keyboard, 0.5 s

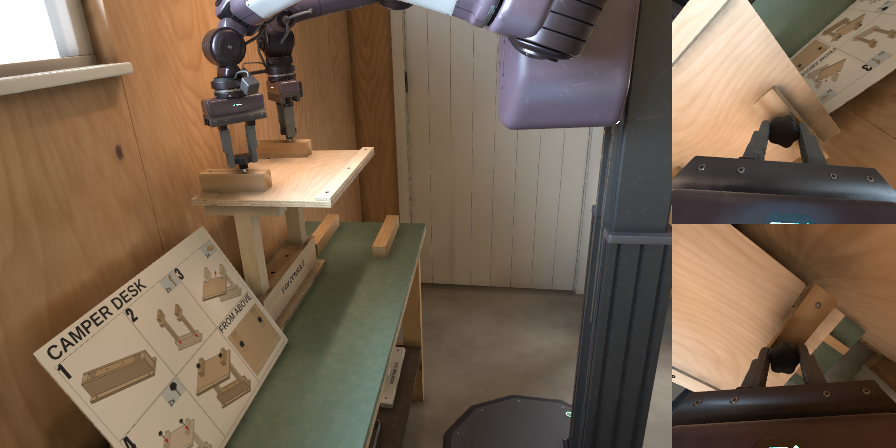R -139 223 1199, 0 100 0, -41 0 91, 37. L -207 222 950, 0 100 0, -86 0 -51, 36. Base. Camera 609, -3 37 93, 100 9 0

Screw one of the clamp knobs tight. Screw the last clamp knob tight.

R> w1 e59 x3 L> d2 e59 x2
